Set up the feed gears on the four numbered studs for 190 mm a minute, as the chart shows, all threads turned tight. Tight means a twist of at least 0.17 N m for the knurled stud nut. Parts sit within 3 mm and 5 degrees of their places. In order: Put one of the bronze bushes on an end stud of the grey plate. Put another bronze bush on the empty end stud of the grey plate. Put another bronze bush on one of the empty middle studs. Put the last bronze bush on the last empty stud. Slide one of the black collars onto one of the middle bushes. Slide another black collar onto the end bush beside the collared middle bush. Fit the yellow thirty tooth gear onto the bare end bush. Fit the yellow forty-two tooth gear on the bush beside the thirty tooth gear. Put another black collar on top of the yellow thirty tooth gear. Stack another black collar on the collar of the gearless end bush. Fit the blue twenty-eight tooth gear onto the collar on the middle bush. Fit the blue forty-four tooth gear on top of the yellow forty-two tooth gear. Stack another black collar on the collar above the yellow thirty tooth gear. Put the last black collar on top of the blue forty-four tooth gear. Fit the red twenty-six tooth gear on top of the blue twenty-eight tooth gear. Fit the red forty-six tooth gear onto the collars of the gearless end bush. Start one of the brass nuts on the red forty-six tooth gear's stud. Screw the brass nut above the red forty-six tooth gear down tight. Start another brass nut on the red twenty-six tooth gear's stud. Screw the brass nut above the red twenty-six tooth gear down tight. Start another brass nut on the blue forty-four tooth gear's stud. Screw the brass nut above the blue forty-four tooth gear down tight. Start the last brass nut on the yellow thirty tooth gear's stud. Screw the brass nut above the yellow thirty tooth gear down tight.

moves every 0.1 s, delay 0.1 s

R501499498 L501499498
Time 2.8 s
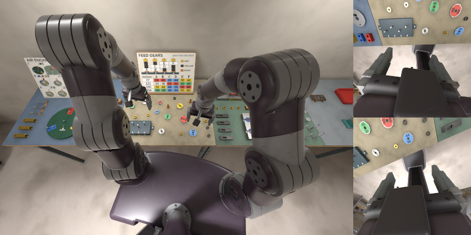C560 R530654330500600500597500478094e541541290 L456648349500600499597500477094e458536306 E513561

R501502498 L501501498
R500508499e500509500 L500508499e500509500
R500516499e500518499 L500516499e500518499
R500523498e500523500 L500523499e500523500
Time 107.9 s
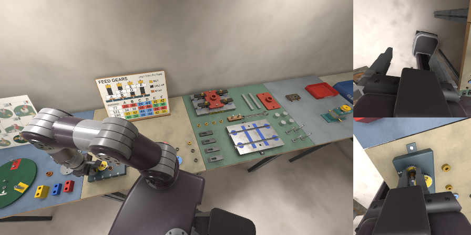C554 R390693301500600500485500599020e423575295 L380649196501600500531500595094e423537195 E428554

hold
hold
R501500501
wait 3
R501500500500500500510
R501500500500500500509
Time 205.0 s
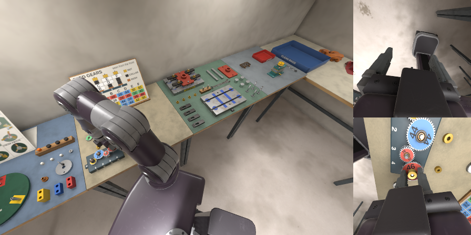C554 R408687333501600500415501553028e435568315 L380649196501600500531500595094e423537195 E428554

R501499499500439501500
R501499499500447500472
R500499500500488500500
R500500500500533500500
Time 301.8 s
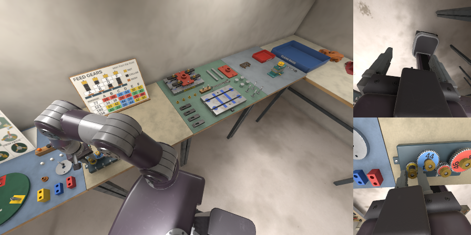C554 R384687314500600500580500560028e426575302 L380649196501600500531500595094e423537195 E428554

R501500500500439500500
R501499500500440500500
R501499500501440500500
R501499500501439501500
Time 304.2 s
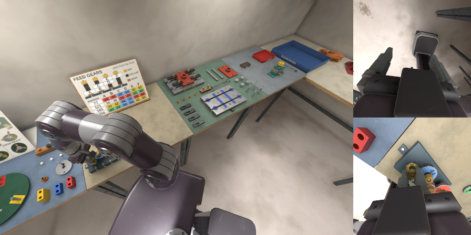C554 R384687314500600500516500599022e426576301 L380649196501600500531500595094e423536195 E428554

R501495499500561501500
R501495499500561501500
R501495499500561500500
R501496499499561500500
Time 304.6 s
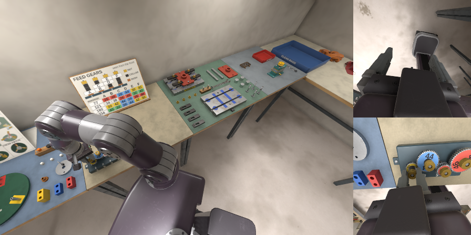C554 R384687314500600501586500550022e426575301 L380649196501600500531500595094e423536194 E428554

R501497499500561501500
R501498500500561501500
R501499500500561500500
R501499500500561500500
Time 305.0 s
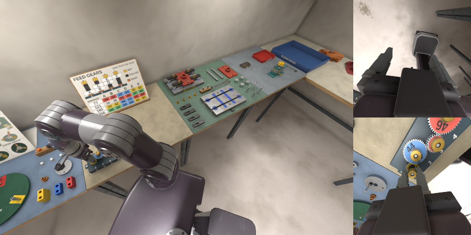C554 R384686314500600500594500466023e426575301 L380649196501600500531500595094e423537195 E428554

R501499500500561500500
R501499500500561500500
R502499500500557500500
R502499500500537500500
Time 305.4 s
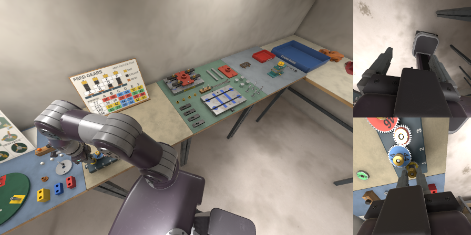C554 R384686314500600500534500406023e426575301 L380649196501600500531500595094e423537195 E428554

R502499500500515500500
hold
hold
R501500500500500500510
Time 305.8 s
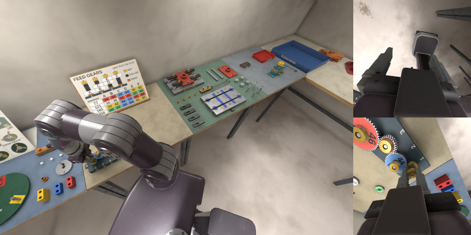C554 R384686314500600500502500400021e426575301 L380649196501600500531500595094e423537195 E428554

R501500500500500500508
hold
hold
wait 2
R508489498
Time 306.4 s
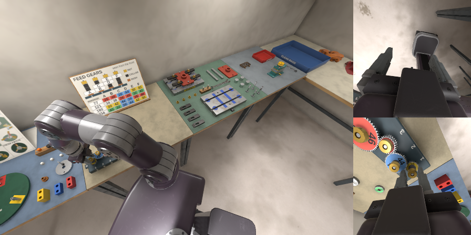C554 R384686314500600500502500400029e426575301 L380649196501600500531500595094e423537195 E428554

R515479496500500501514
R522469494
R527462493500500500520
R530459492
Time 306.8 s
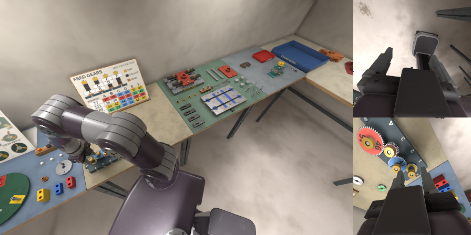C554 R389679312499600500502500400043e431567300 L380649196501600500531500595094e423537195 E428554

R529461492500500499506
R526469493
R521479495
R512489497
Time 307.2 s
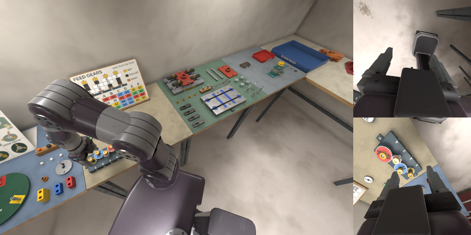C554 R400664309499600501501501400070e443554296 L380649196501600500531500595094e423537195 E428554

R505496499
hold
hold
hold
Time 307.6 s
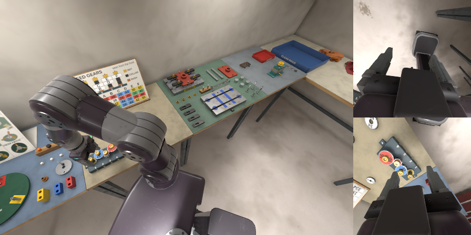C554 R403661308500600500502500400070e446551295 L379649196501600500531500595094e423537195 E428554

hold
hold
hold
hold
